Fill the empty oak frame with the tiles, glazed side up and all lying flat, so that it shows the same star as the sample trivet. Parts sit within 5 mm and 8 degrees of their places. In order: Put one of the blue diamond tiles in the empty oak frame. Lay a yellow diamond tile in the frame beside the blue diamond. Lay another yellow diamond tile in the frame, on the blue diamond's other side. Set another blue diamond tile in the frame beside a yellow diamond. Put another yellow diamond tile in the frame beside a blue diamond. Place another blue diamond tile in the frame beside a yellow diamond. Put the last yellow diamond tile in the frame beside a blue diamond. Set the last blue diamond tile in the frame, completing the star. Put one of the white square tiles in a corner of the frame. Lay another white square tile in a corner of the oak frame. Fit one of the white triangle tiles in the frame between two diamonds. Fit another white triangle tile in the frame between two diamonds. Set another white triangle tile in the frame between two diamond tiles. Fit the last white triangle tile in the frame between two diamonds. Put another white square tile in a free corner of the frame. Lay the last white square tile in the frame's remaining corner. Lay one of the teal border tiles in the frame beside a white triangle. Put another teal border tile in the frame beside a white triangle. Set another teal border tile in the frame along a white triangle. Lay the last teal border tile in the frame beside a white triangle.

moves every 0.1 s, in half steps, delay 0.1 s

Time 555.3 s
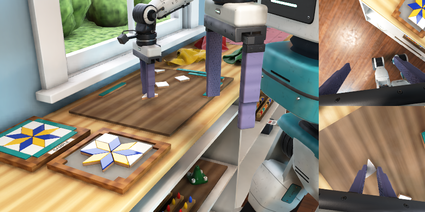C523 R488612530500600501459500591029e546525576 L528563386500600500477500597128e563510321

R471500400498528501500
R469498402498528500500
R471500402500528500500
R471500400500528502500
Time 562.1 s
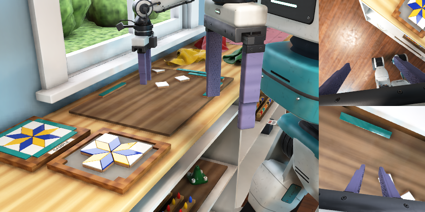C523 R486612568500600499528500596040e556524580 L528563386500600500477500597128e563511321

R520500602502494500500
R520500602500494500500
R518500601e510504500
R518500603502496500500e502506500
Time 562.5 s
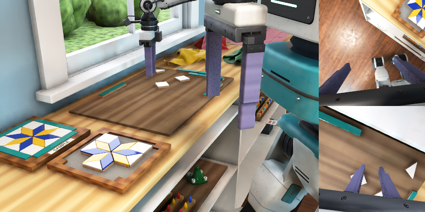C523 R490612591500600499524501597040e561524581 L528563386500600500477500597128e563511321

R518500601502494500500e492502498
R518504593502494500500e483500496
R515508580502496500500e479500495
R510514558e477504494
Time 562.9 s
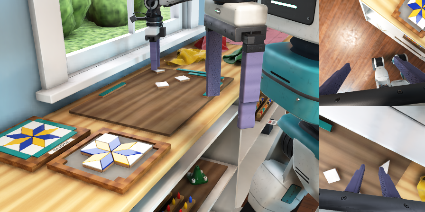C523 R494612612500600499520501598040e560524581 L528563386500600500477500597128e563511321

R507516539502498500500
R503510519
hold
hold
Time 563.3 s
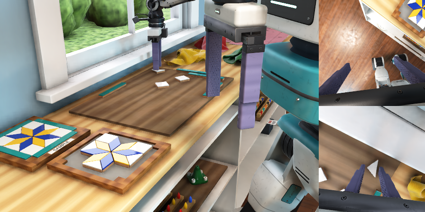C523 R495615619500600500519500598040e556525580 L528563386500600500477500597128e563511321

R500510500
R502520500
R502518500
R500512500
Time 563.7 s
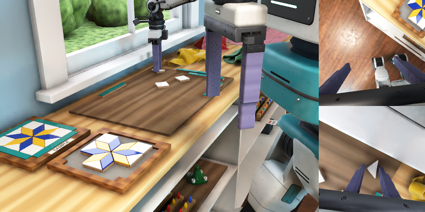C523 R496617619500600500519500598040e555525580 L528563386500600500477500597128e563511321

hold
hold
hold
R500500500500500500484
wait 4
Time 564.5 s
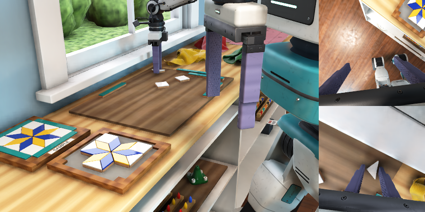C523 R496618619500600500519500598040e554525579 L528563386500600500477500597128e563511321

hold
R500492500
R500480500500500500494
R499472489
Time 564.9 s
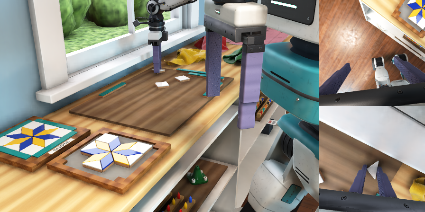C523 R496618619500600500519500598029e555525580 L528563386500600500477500597128e563511321

R498474468498502500500
R493480445500504500500
R488490423500504500500
R488498406500506500500
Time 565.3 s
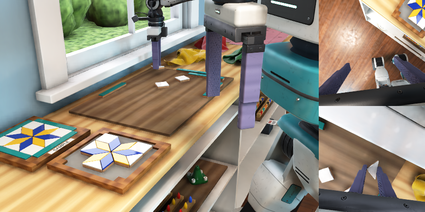C523 R495612613500600500520500598029e560524581 L528563386500600500477500597128e563511321

R488500398499506498500e516504502 Le500498500
R485500393498506500500
R484500391498506500500
R488502392498506500500
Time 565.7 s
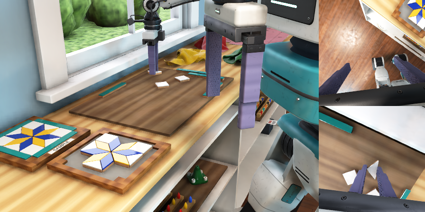C523 R492612591500600501525499597029e564524581 L528563386500600500477500597128e563511321

R488500392498506500500
R486500391498506500500
R485500393498506500500
R485500393498508500500
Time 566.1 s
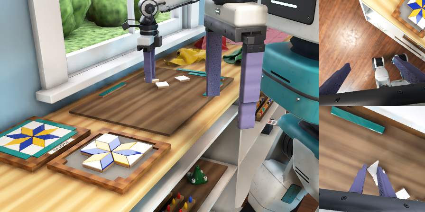C523 R489612567500600501529499596029e560524581 L528563386500600500477500597128e563511321

R485500393500508500500
R485500393500506500500
R487500394498506500500
R487500394498506500500e435498473
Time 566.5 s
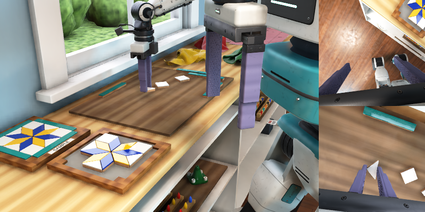C523 R486612543500600501534499594029e549525578 L528563386500600500477500597128e563511321

R485500393500506500500e428496468
R486500391500506500500e426500459
R485500393500506500500e429502455
R485498393498506501500e429500447
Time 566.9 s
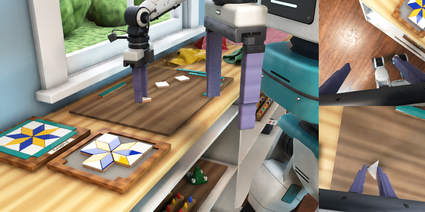C523 R483612520500600501538499592029e534525570 L528563386500600500477500597128e563511321

R485500393498506501500
R485500393498506500500
R485500393500506500500
R486500391500506500500
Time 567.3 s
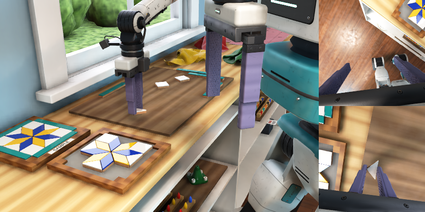C523 R479612496500600500542500591029e518525557 L528563386500600500477500597128e563510321

R486500391500506502500e446502420
R488500398498506501500e454500420
R488502408498506501500
R489508427500504500500
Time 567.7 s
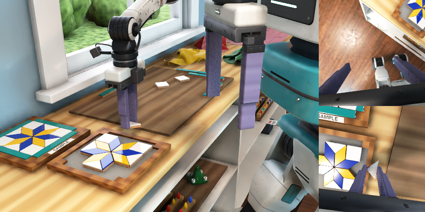C523 R477612472500600500546500589029e505526539 L528563386500600500477500597128e563511321

R492512451500502500500
R497510472
R499504489
hold
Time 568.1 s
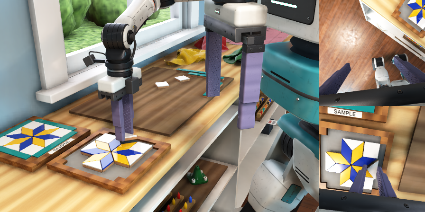C523 R475614461500600501548499588029e501528528 L528563386500600500477500597128e563511321

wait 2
R500502500
R500504500500502500500
R502508500
R500510500
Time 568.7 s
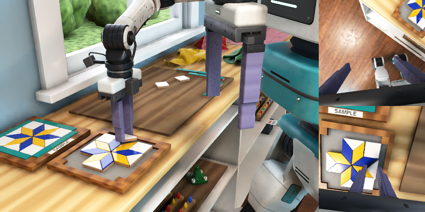C523 R475615460500600500549500587029e501529528 L528563386500600500477500597128e563511321

R500508500
R498506500
R498504500
hold
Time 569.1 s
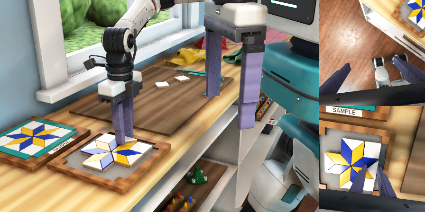C523 R475616460500600500549500587029e501529528 L528563386500600500477500597128e563511321

hold
R500500500500500500510
R500500500500500500506
hold
hold
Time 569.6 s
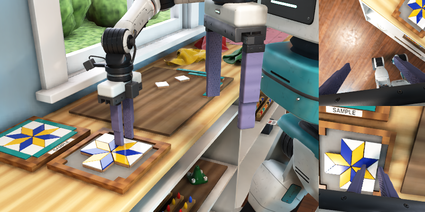C523 R475617460500600500549500587037e501530528 L528563386500600500477500597128e563511321

hold
R500494500
R501488502500498500519
R505478520500496500500
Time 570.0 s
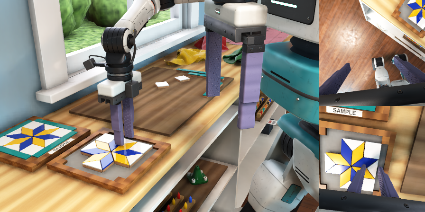C523 R475616460500600500549500587035e501529528 L528563386500600500477500597128e563511321

R509472539500492500500
R513480563500488500500
R519494581500486500500
R520500594500484500500
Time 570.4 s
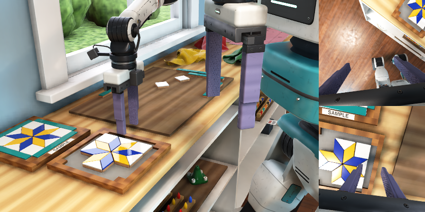C523 R477612471500600500543500590054e504527536 L528563386500600500477500597128e563511321

R521500598500480498500
R522500600500480498500
R522500600500482500500e564490576
R522500600500482500500e566488568
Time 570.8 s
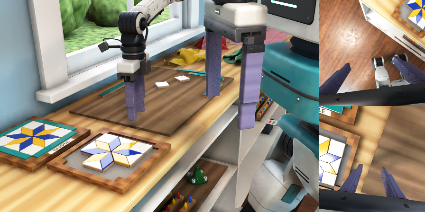C523 R482612492500600500529500596054e515526554 L528563386500600500477500597128e563511321

R522500600500480498500
R522502600502480499500
R522500600502482500500
R524500601500482500500
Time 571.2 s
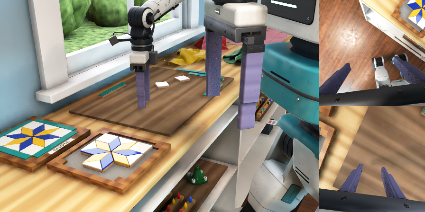C523 R487612515500600500515500599054e531524569 L528563386500600500477500597128e563511321

R522500600500482498500
R522500600502480499500
R520500600502480500500
R520500600500480500500
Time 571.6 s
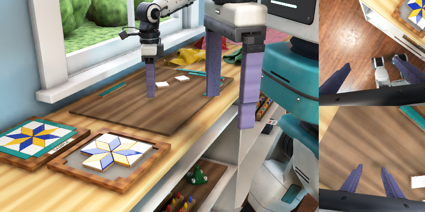C523 R492611537500600500500500600054e549525578 L528563386500600500477500597128e563511321

R522500600500480500500
R522502600502482500500
R521502598502482500500
R518504591500482498500e542506504 Le500498500
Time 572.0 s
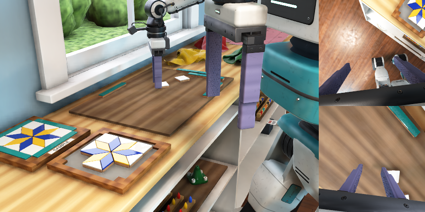C523 R497612559500600500486500599054e564524582 L528563386500600500477500597128e563511321

R517508581500484498500
R513512557502488500500
R510516535502492500500
R504512517
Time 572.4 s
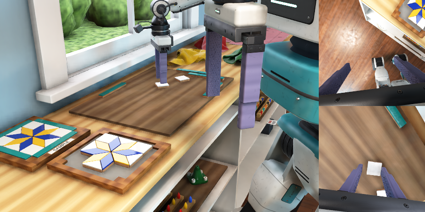C523 R500614574500600500476500597054e571525582 L528563386500600500477500597128e563510321

R500504506
hold
hold
R500510498
R500518498
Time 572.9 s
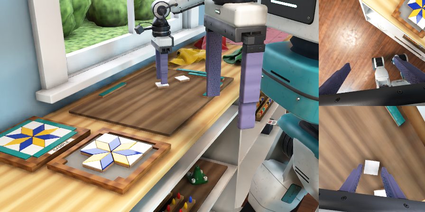C523 R500615576500600500475500597054e572525582 L528563386500600500477500597128e563510321

R500518500
R500512500
R500506500
hold
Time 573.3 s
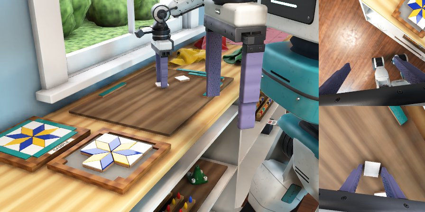C523 R500618576500600500475500597054e570524582 L528563386500600500477500597128e563510321

hold
R500500500500500500484
hold
hold
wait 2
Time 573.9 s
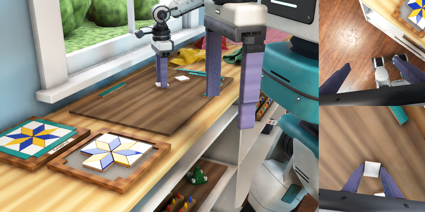C523 R500618576500600500475500597043e570524582 L528563386500600500477500597128e563510321

hold
R500498500
R500486500500500500494
R499474498
R492470482500496500500
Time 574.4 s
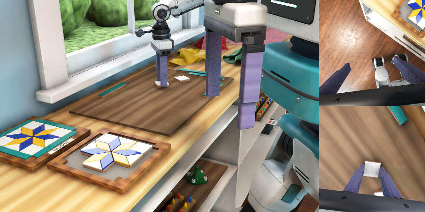C523 R500616576500600500475500597043e571524582 L528563386500600500477500597128e563510321

R485474461500494500500
R474484438500490500500
R470496420500486500500
R465500409500484500500
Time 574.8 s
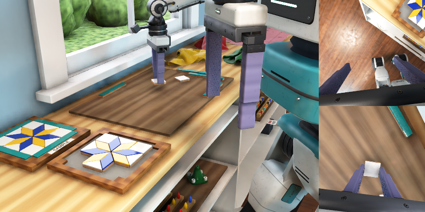C523 R496612565500600500469500595043e568524582 L528563386500600500477500597128e563510321

R462500404498484500500
R463500402498482500500
R463500402500482500500
R463500402500484500500
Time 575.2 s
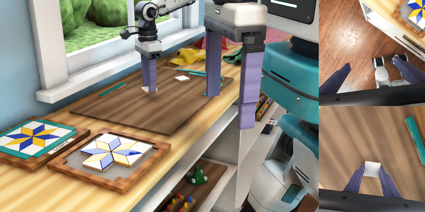C523 R488612544500600500457500590043e554524579 L528563386500600500477500597128e563510321

R463500402498484500500
R463500402498482501500e419496461
R463500402500482502500
R460498403500484502500
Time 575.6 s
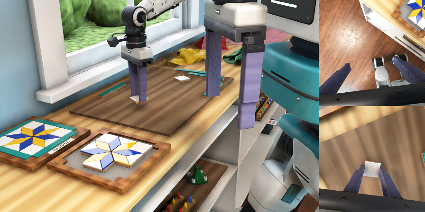C523 R480612522500600500446500584043e536525572 L528563386500600500477500597128e563510321

R463500402500484500500
R463500402500484500500
R463498402500482502500
R463498402498482501500
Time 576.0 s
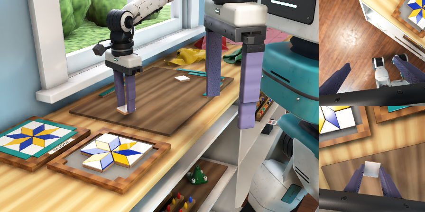C523 R471612501500600501436500576043e519525558 L528563386500600500477500597128e563510321

R463500402498484500500e442498420
R460500403500484500500e447500415 Le500504498
R460498403500482502500e456508413
R463500402500482502500e463508410
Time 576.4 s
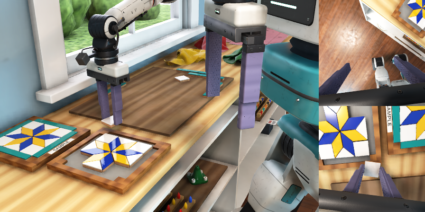C523 R463612479501600501426500567043e506525540 L528563386500600500477500597128e563511321

R463502402500484502500e469508408
R461500402500484502500e474510399
R460496403500482502500
R466502411498484501500
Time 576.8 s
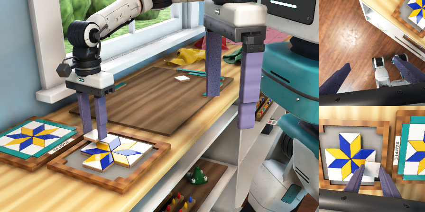C523 R455612457501600501418500557043e499528519 L528563386500600500477500597128e563511321

R469508424498486501500
R477510445500490502500
R486510466500494502500
R494508484
